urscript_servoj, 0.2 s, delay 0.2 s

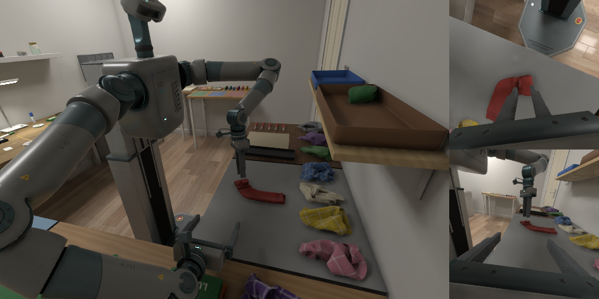R joints 41 76 -83 99 -14 59 -127, 401 -303 854, 0 97 -24, 100 0 -1, 125. L joints 91 21 -121 131 -121 61 -30, 408 34 824, 9 -15 -98, -51 84 -18, 33. Torso joints 719. Camera 591 -769 1377, -27 85 -46, 96 28 -5
servoj([0.7079, 1.3335, -1.4532, 1.7192, -0.2371, 1.0323, -2.2131]) # right
rq_move(5) # right
servoj([1.5869, 0.3600, -2.1168, 2.2880, -2.1041, 1.0659, -0.5216]) # left
rq_move(189) # left
set_torso([0.719])

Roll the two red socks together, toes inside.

servoj([1.5780, 0.3664, -2.1255, 2.2904, -2.1131, 1.0731, -0.5147]) # left
